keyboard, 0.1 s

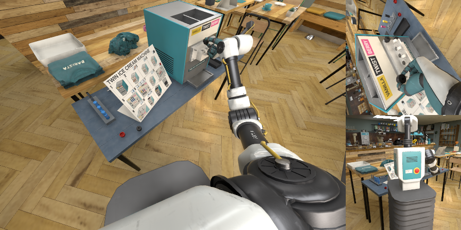R 202 310 695, -69 0 72, 41 82 39, 14, tips 15 27 124, 16 66 125, 6 45 62, -10 43 56, -22 42 51. Base. Head -20 52. Camera 1364, 2 84 55, 100 -3 0

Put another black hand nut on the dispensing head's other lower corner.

> a1 f24 s5 x14
